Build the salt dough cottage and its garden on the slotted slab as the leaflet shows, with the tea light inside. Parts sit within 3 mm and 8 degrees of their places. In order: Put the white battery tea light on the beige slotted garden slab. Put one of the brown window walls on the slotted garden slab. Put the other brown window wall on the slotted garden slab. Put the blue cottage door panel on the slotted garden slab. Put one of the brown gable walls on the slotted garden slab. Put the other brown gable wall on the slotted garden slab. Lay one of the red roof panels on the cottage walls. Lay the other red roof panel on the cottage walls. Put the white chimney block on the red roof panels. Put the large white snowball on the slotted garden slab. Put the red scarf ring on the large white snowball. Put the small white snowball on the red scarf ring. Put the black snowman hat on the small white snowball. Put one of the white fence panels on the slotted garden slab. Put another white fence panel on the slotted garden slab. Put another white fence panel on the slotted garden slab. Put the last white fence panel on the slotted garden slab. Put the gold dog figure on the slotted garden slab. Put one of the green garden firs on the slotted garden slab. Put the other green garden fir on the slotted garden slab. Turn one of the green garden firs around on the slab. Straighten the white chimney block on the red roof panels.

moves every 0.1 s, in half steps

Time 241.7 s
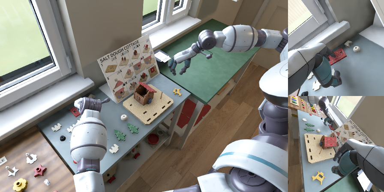C549 R562694461499600499400499497021t521537653i530578655m506579654e702631464 L428732404496600505573506432042t525472636i530375655m509444578e470682268

L520504480497502500500i500497499
L516504484
Li501497499
Li501497499
hold
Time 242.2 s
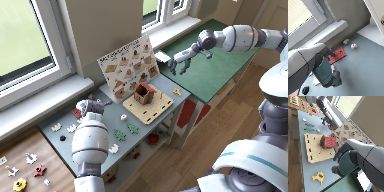C549 R562694461499600499400499497021t521537653i530578655m506579654e702631464 L431733401496600504572506431044t525472636i530372654m509444578e471682265

Li501497499
L500502500
Li500497499
Li499497499
hold
L500496500i498499500
L500490500i499501500
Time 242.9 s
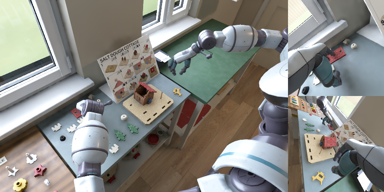C549 R562694461499600499400499497021t521537653i530578655m506579654e702631464 L431733401496600504572505431046t525472636i530368653m509444578e471682265

L497480503501498502500i499502501
L492474509503498503500
L481482521506500508500e496494511
L470498536512500511500
L470508536512500511500
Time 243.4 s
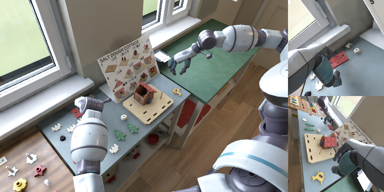C549 R562694461499600500400499497021t521537653i530578655m506579654e702631464 L427728405491599508572512432045t525472636i529370653m509444578e470681267

L478508526509500511500
L486502514
L495500504503500503500
L498500501
hold
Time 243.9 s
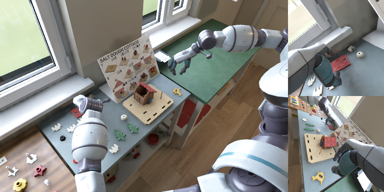C549 R562694461499600499400499497021t521537653i530578655m506579654e702631464 L424729409487598512572518432045t525472636i529370653m509444578e471683269

hold
hold
hold
Li501503501
hold
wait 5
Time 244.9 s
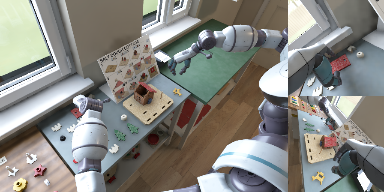C549 R562694461499600499400499497021t521537653i530578655m506579654e702631464 L424730409487598512571518432043t525472636i530372654m509444578e471684269

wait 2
L498504501
L495508504
L492516506502502499500
L491520511
L489520509
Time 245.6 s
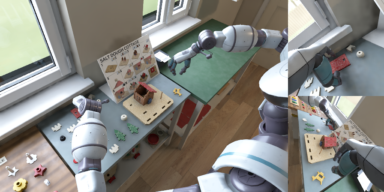C549 R562694461499600499400499497021t521537653i530578655m506579654e702631464 L422733411488598513571518432043t525472636i530372654m509444578e471685271

L491516508
L494516505
L497516503
L498514501
L498510501
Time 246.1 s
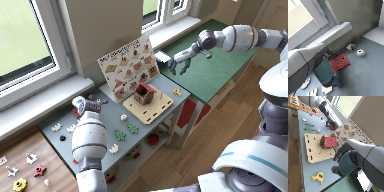C549 R562694461499600500400499497021t521537653i530578655m506579654e702631464 L421736412488598513571518432043t525472636i530372654m509444578e472686272

hold
L498510501
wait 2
Lt500494498i492508500m500502514
Lt500492498i492512500
Li494513500
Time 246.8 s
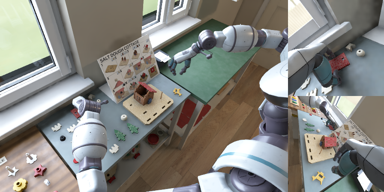C549 R563694461499600499400499497021t521537653i530578655m506579654e702631464 L421736412488598513571518432037t524469634i525377654m509446585e472686273

Lt500495499i498513500
Lt500499499i499506502
Lt500496498i500509502m500500497
Lt501494498i501513503m500501496
hold
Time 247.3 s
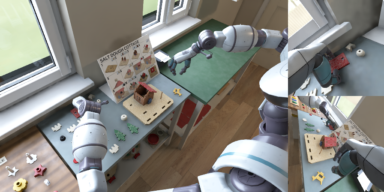C549 R562694461499600499400499497021t521537653i530578655m506579654e702631464 L421736412487598514571519432032t524466633i522380654m509446590e472687272

Lt501493498i501514502m500500496
Lm500500496
Lt500494497m500500496
Lm500500496
hold
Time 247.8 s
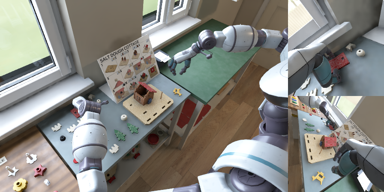C549 R562694461499600499400499497021t521537653i530578655m506579654e702631464 L421736412487598514571519432031t525465634i522379654m509447584e472686272

L500504500m500500496
L500500500
Lt499496498m500499497
L500498500
L500496500
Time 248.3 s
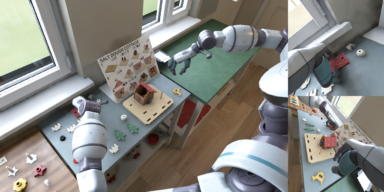C549 R562694461499600499400499497021t521537653i530578655m506579654e702631464 L421736412487598513571518432031t525464634i522379654m509446579e472686272

L500496500m500498499
L502494499
L503494497
L503494497
L503494497
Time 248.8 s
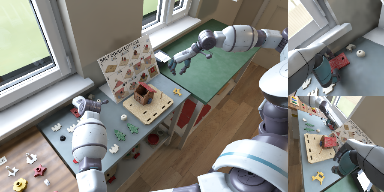C549 R562694461499600499400499497021t521537653i530578655m506579654e702631464 L421735411487598513571518432032t525464635i522379654m509444578e472686272

L505490496
L505484493t498496496i501515502e495488491
L508476491e493484488
L512470490
L519466495503506500500
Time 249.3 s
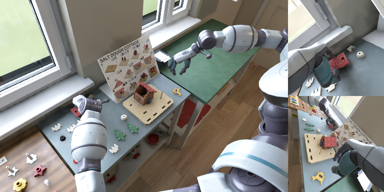C549 R562694461499600499400499497021t521537653i530578655m506579654e702631464 L423730410487598513571518432032t524463634i523379654m509444578e471683269

L523460502506512500500
L536442509510522499500
L550426513514530498500
L557426512517534499500
L560442512518536500500e494474465
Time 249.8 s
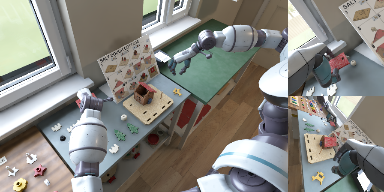C549 R562694461499600499400499497021t521537653i530578655m506579654e702631464 L432717412490597523559524423032t524463634i523379654m509444578e470679263

L560460512518536500500
L558474514519536497500
L558486514519536497500
L559492511519536497500
L560498509520536499500
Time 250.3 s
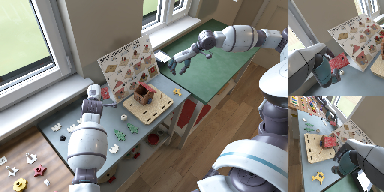C549 R562694461499600499400499497021t521537653i530578655m506579654e702631464 L449708416501591541529539413032t524463634i523379654m509444578e469675256

L560502512520536499500
L558508514519536497500
L556508513517534499500
L556510513517534499500
L558508514519536497500
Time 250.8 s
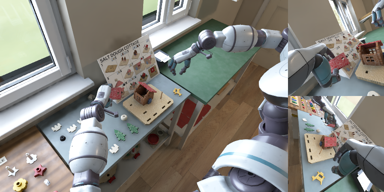C549 R562694461499600499400499497021t521537653i530578655m506579654e702631464 L464708419514584552505551414032t524463634i523379654m509444578e471678256

L558508514519536497500
L558506514520536499500
L557504515518536500500
L557504515517536499500
L557500515517534499500
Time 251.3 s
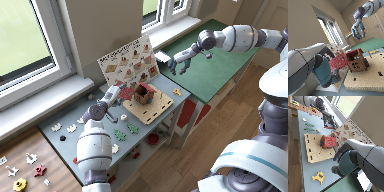C549 R562694461499600499400499497021t521537653i530578655m506579654e702631464 L481709423535574558478566429032t524463634i523379654m509444578e479697265

L558498516517534499500
L558492516517534499500e519532557
L557492518516534500500e515524558
L554498520514528501500e515520555
L546510521510522499500e516522550
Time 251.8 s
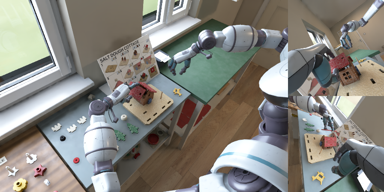C549 R562694461499600499400499497021t521537653i530578655m506579654e702631464 L497707427551565556460576449032t524463634i523379654m509444578e484706278

L532516520506514498500e513516534
L520520514502506499500e510512521
hold
L501504502
hold
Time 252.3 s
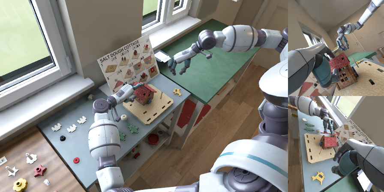C549 R562694461499600499400499497021t521537653i530578655m506579654e702631464 L502710430555563554457578453032t524463634i523379654m509444578e486708283

L500500500
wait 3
L503508500501502502500
L504518502503504500500
L505518503
L504510505
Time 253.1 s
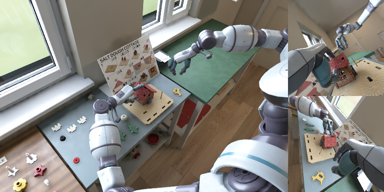C549 R562694461499600499400499497021t521537653i530578655m506579654e702631464 L503713430556563554457578455032t524463634i523379654m509444578e488710285

L504504505
L503504503
L500504500
hold
L501500502
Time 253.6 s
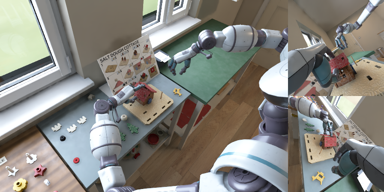C549 R562694461499600499400499497021t521537653i530578655m506579654e702631464 L503714431556563554457578455032t524463634i523379654m509444578e488710285

L503500503
Lt498497497i501516502
L500502500
hold
hold
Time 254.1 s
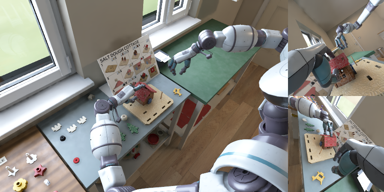C549 R562694461499600499400499497021t521537653i530578655m506579654e702631464 L503714431556563554457578455032t523464634i523379654m509444578e488711285

L500500500
hold
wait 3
L501502502
L503506503
L503506503
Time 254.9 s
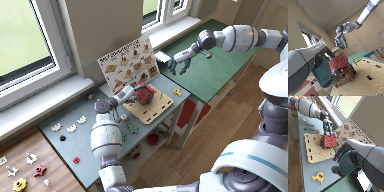C549 R562694461499600499400499497021t521537653i530578655m506579654e702631464 L504715432556563554457578455032t523464634i523379654m509444578e488711286

L500504503
hold
L500502500
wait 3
Lt500499500i500498500
hold
hold
Li501498500
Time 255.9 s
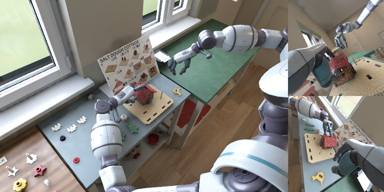C549 R562694461499600499400499497021t521537653i530578655m506579654e702631464 L504715432556563554457578455033t523463634i523376654m509444578e489711286

L501500502t500501500i501497500
Li501497499
Li500496499
Li499496498
Li499498500
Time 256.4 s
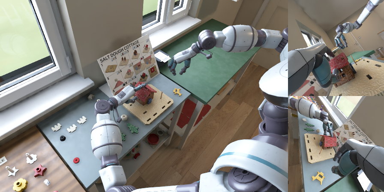C549 R562694461499600499400499497021t521537653i530578655m506579654e702631464 L504715432556563554457578455036t523464634i523370652m509444578e489711286

Li499498499
Li499500500
Li500498499
Li500499500
L499500498
L495500497
L492496494i500498499
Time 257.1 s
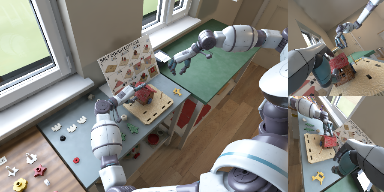C549 R562694461499600499400499497021t521537653i530578655m506579654e702631464 L504715432556563554456578455038t523464634i523368652m509444578e489711286

L489488491i503497499
L483476486498498501500
L469470482497496505500i503497499e476472478
L445476481490492513500i504497499e464456476
L423486483484486521500e457442474
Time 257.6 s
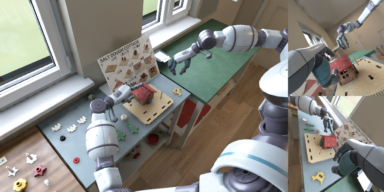C549 R562694461499600499400499497021t521537653i530578655m506579654e702631464 L496710428551567554455574451037t523464634i527369653m509444578e484706282

L410486487481482527500i504497499e454434476
L407478489480482530500i502497499e454426479
L404472489480482530500e455424483
L404468489480482530500e458424488
L404466489480482530500e462426493
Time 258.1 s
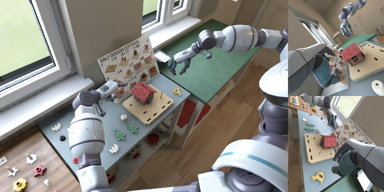C549 R562694461499600499400499497021t521537653i530578655m506579654e702631464 L471706425525585546448552432038t523464634i530368653m509444578e473687277

L406464490482482531500i501497499e467428499
L406472490482482531500e473434502
L407480492480482530500e477440507
L411494491482484528500e481450511
L414508491482484528500
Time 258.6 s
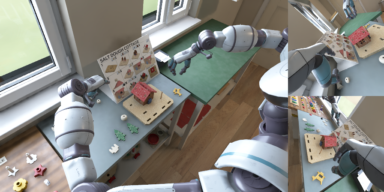C549 R562694461499600499400499497021t521537653i530578655m506579654e702631464 L447701422497594534449528419039t523464634i531365652m509444578e466672278

L423534492483484527500
L430558494485486523500
L439576496487490519500
L448580500490492516500
L466566503493494511500
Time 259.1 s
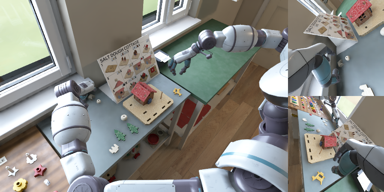C549 R562694461499600499400499497021t521537653i530578655m506579654e702631464 L426715420474595519455506411039t523464634i531365652m509444578e466670283

L484544506e503508510
L495520504
hold
L503502500
hold
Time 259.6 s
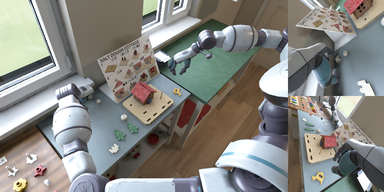C549 R562694461499600499400499497021t521537653i530578655m506579654e702631464 L424721421472594518457504410039t523464634i531365652m509444578e466672284

hold
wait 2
L497506500
L491512502
L484522503
L480528507
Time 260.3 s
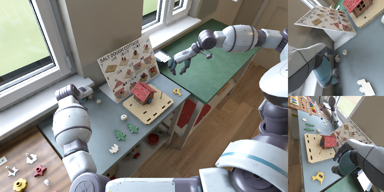C549 R562694461499600499400499497021t521537653i530578655m506579654e702631464 L422723421472594518456504410039t523464634i531365652m509444578e466673285

L483532504
L487528503
L493522501501500502500
L499516498
L501510492
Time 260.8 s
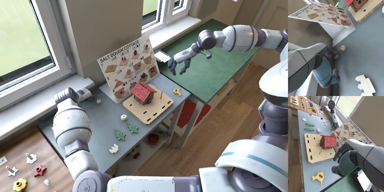C549 R562694461499600499400499497021t521537653i530578655m506579654e702631464 L419729422472594519456505410039t523464634i530364651m509444578e468675288

L501506483i500499500
L500506472i501500500
L499504462
L500504456
L501504455i501500500e497492456
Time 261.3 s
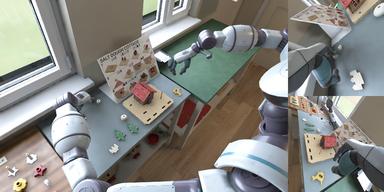C549 R562694461499600499400499497021t521537653i530578655m506579654e702631464 L420729415472594519457505410040t523464634i530363651m509444578e467676280

L501504455
L500502456
L500504456
L501504457
L500504466
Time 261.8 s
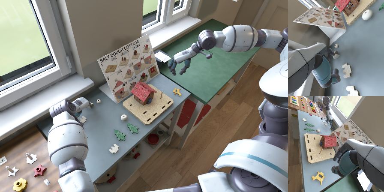C549 R562694461499600499400499497021t521537653i530578655m506579654e702631464 L420729404472594519457506410040t523464634i530363651m509444578e467675269

L500502479
L499504490
L499504496
hold
hold
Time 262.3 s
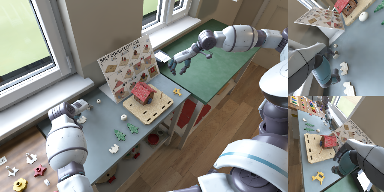C549 R562694461499600499400499497021t521537653i530578655m506579654e702631464 L420729401472594519456506410040t523464634i530363651m509444578e468675266

hold
hold
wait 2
L499494498
L499484498
L500476500
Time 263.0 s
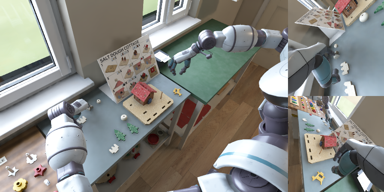C549 R562694461499600499400499497021t521537653i530578655m506579654e702631464 L420728400472594519456505410039t523464634i530365651m509444578e467674266

L501474502
hold
L500494500
hold
hold
L503500510497500497500t501509499i491509502m500502515
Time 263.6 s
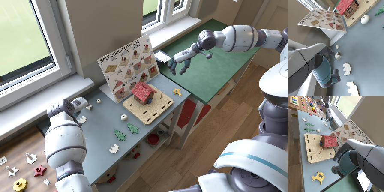C549 R562694461499600499400499497021t521537653i530578655m506579654e702631464 L420725401472594519456505410039t523464634i530365651m509444578e467673266

L508498522494500490500i491512503
L514498541489500483500i493513502
L518498555485498476500t500503500i498508500e493488587
L523498567482498473500i499507499
L521500566482498473500
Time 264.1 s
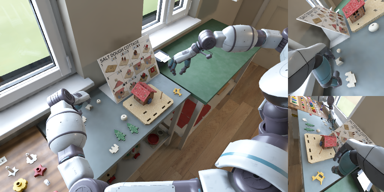C549 R562694461499600500400499497021t521537653i530578655m506579654e702631464 L424724411487599509458502410037t524473633i521385656m509446593e466671283

L521508556485500476500i500506499
L516520541487500482500i500507499
L508524522492500491500i500509496
L501524507i501510490
L499514498t500504503i502510486
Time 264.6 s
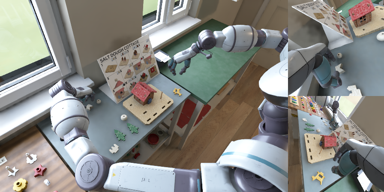C549 R562694461499600499400499497021t521537653i530578655m506579654e702631464 L428729420501600499458500409031t524473633i522399651m509446593e468671300

Li503509484
L500500500i502506494
Lt501496498i500502503m500500498
Lt500500499i500500498m500500499
Lt500497498i500502496
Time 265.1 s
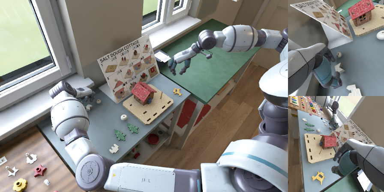C549 R562694461499600499400499497021t521537653i530578655m506579654e702631464 L428729420501600500458500409027t524475634i524408640m509446592e468672300

Lt500498499i501501495m500500501
Lt500499500i500499500
Lt501493498i501506498m500500498
Lt500499500i500502500m499500500
L500502500m500500501
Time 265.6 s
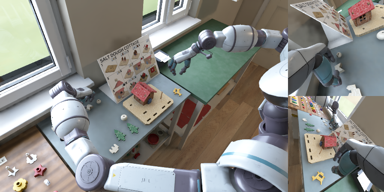C549 R562694461499600499400499497021t521537653i530578655m506579654e702631464 L428729420501600500458500409021t524471633i525412635m508446592e468672300

L500506500
L500514497i500499500
L500524497499502498500
L499530496499504498500
L499528498
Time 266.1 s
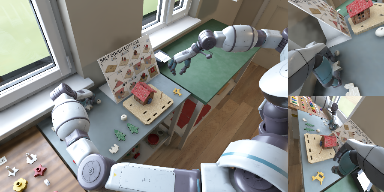C549 R562694461499600499400499497021t521537653i530578655m506579654e702631464 L428734419501600499456500410024t524473634i525411635m509446593e469674301

L499524498
L500516500
L500510500
hold
L499506498
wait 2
